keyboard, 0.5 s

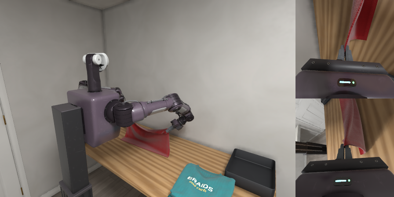R 159 552 1137, -73 66 15, 59 52 61, 3. L -221 549 1460, 21 95 24, -56 32 -77, 3. Base. Camera 779, 0 24 97, 100 0 0

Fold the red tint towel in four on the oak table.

R> d22 f34 w25 i5 l4 x3 L> d23 f34 w27 k2 j2 x3
